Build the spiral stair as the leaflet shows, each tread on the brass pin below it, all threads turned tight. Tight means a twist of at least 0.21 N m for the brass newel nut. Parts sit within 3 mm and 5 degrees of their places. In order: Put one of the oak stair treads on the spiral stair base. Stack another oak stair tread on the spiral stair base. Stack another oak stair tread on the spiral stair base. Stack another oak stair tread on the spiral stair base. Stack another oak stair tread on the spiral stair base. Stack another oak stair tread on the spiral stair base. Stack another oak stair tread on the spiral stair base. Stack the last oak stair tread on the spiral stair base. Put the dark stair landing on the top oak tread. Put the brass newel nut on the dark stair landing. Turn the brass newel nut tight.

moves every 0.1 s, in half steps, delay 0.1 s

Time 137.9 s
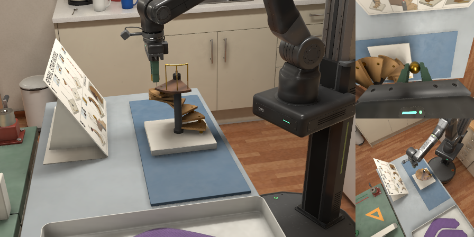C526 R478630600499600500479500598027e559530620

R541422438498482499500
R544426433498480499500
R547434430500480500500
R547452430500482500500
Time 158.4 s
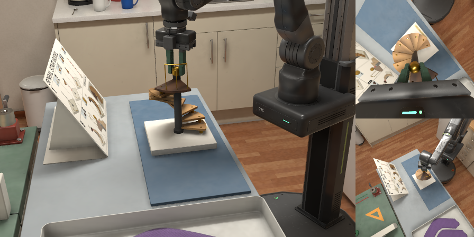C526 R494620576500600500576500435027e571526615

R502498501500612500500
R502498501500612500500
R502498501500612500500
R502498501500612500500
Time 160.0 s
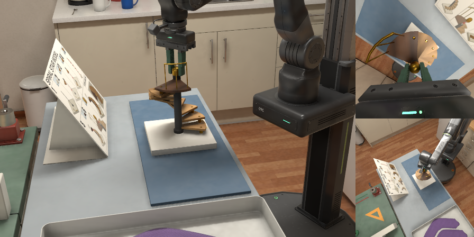C526 R494620576500600500422500562027e570526615

hold
hold
R502498501500500500510
R502498501500500500509
hold
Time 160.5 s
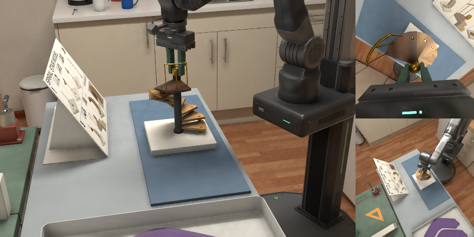C526 R494620576500600500422500563029e570526615

hold
hold
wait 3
R503498502499454502500
R503498502499408502500
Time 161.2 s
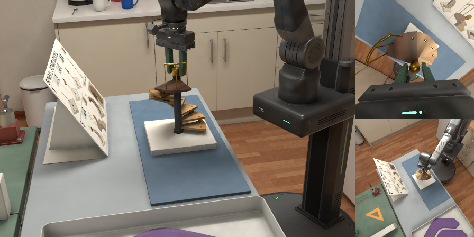C526 R494620576500600500420500560036e571526615

R502498501500390500500
R500500500500388500500
R502500501500388500500
R503498502500388500500
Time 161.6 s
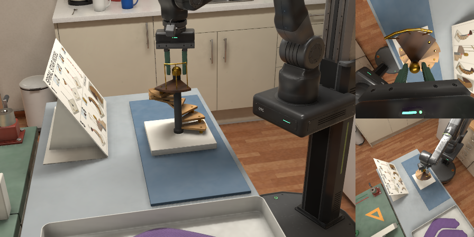C526 R494620576500600500401500483036e571526615

R503498502500388500500
R502498501500388500500
R502498501500388500500
R502498501500388500500
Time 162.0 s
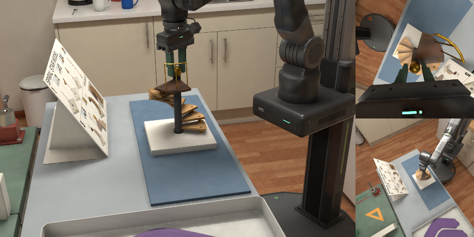C526 R494620576500600500446500416036e571526615

R502498501500388500500
R502498501500388500500
R502500501500388500500
R502500501500388500500
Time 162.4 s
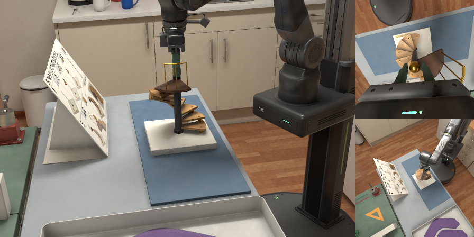C526 R494620576500600500526500404036e570526615

R503498502500388500500
R503498502500388500500
R502498501499388502500
R502498501499388502500
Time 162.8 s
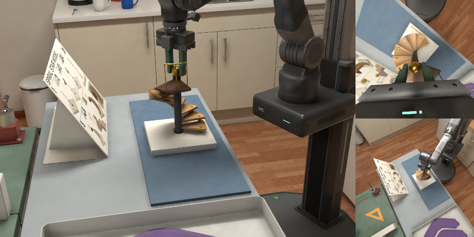C526 R494620576500600500589500455036e571526615

R502498501500388500500
R502498501500388500500
R502500501500388500500
R503498502500388500500
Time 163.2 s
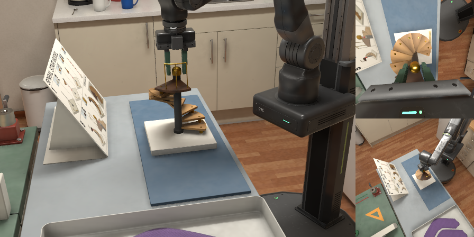C526 R494620576500600500594500535036e570526615

R503498502500388500500
R502498501499388502500
R502498501499390502500
R502498501500390500500
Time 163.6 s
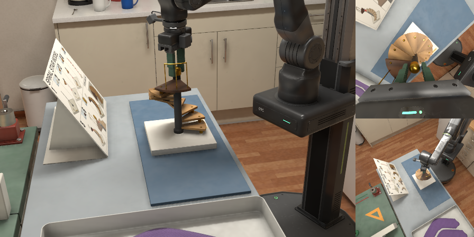C526 R494620576500600500537500593036e571526615

R503498500500388500500
R503500500500394500500
R503500502499434502500
R502498501499476502500
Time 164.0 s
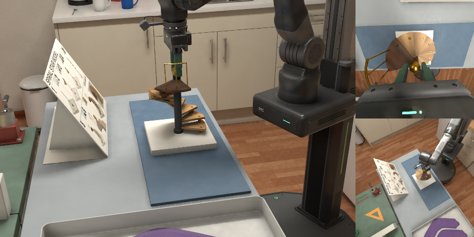C526 R494620576500600500462500592036e571526615

R502498501
R502498501
R502498501500502500464
R502498501
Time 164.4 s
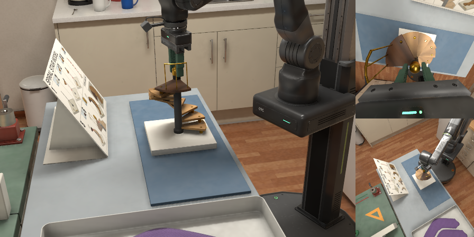C526 R494620576500600500458500591036e571526615

R502500501500500500500
hold
hold
hold
R503500502500546500500
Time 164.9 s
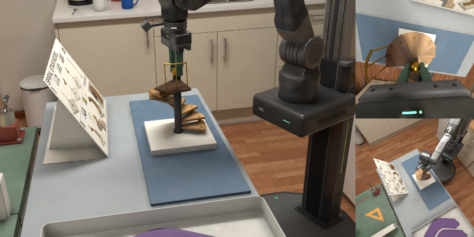C526 R494620576500600500458500591027e571526615

R503500502500592500500
R503500502500610500500
R503500502500612500500
R502500501500612500500
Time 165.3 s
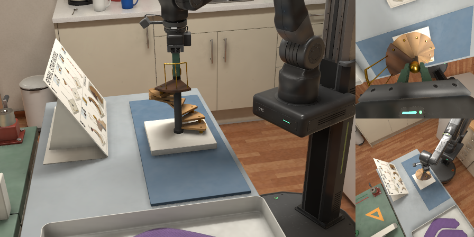C526 R494620576500600500521500598027e571526615

R502500501500612500500
R502500501500612500500
R502500501500612500500
R502500501500612500500
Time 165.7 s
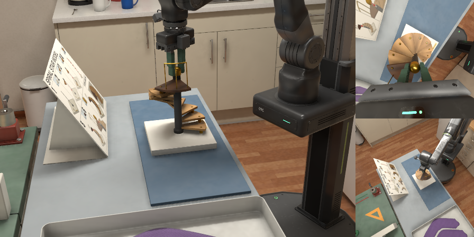C526 R494620576500600500586500551027e571526615

R502500501498612499500
R502500501498612499500
R502500501500612500500
R502500501500612500500
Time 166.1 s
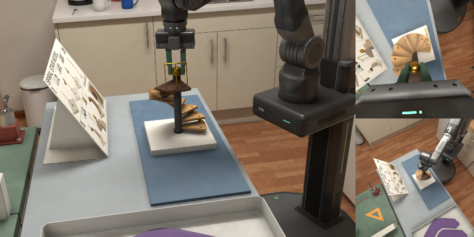C526 R494620576500600500596500470027e571526615

R502500501500612500500
R502500501500612500500
R502500501500612500500
R502500501500612500500
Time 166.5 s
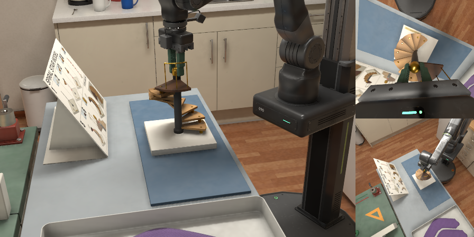C526 R494620576500600500543500409027e571526615

R502500501500612500500
R502500501500612500500
R502500501500612500500
R502500501500612500500
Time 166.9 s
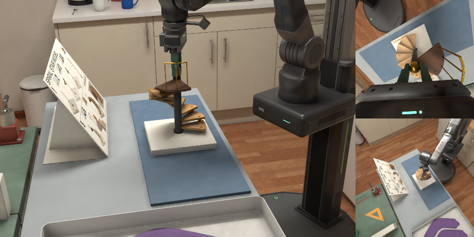C526 R494620576500600500462500408027e571526615

R502500501500612500500
R502500501500612500500
R502500501500612500500
R502500501500612500500
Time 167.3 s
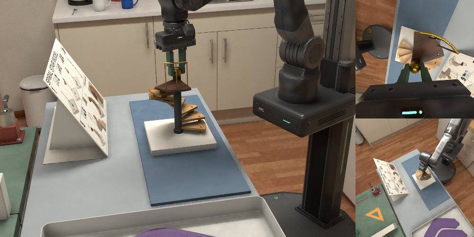C526 R494620576500600500406500466027e571526615

R502500501500612500500
R502500501500612500500
R502500501500606500500
R502500501500568500500
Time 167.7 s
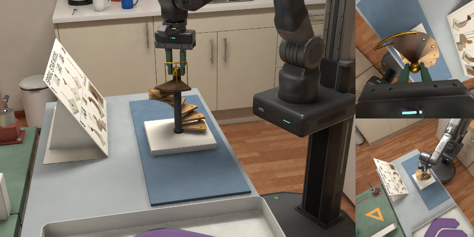C526 R494620576500600500411500546027e570526615

hold
hold
hold
R503500502500500500510
R503500502500500500509
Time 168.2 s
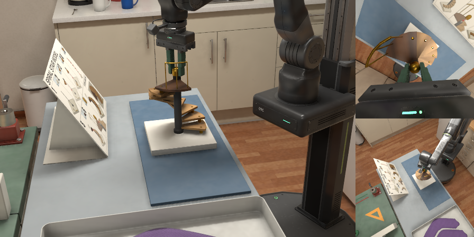C526 R494620576500600500422500563027e571526615

hold
R502498501
hold
hold
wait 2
